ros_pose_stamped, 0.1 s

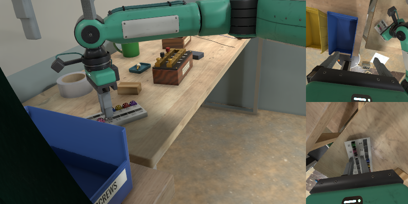R 683 -291 42, -1 1 -100, 82 -57 -1, 22. L 572 -113 315, 0 0 -100, 0 -100 0, 110. Camera 240 201 389, 46 -76 -46, -88 -47 -10
right_pose: {position: {x: 0.6832, y: -0.2910, z: 0.0416}, orientation: {x: -0.886, y: -0.464, z: 0.001, w: 0.004}}
right_gripper: {position: 0.0218}
left_pose: {position: {x: 0.5721, y: -0.1127, z: 0.3151}, orientation: {x: -1.000, y: 0.000, z: 0.001, w: 0.001}}
left_gripper: {position: 0.1100}

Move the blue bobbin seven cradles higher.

right_pose: {position: {x: 0.6902, y: -0.3072, z: 0.0463}, orientation: {x: -0.886, y: -0.464, z: 0.002, w: 0.004}}
left_pose: {position: {x: 0.5722, y: -0.1127, z: 0.3150}, orientation: {x: -1.000, y: 0.000, z: 0.001, w: 0.001}}
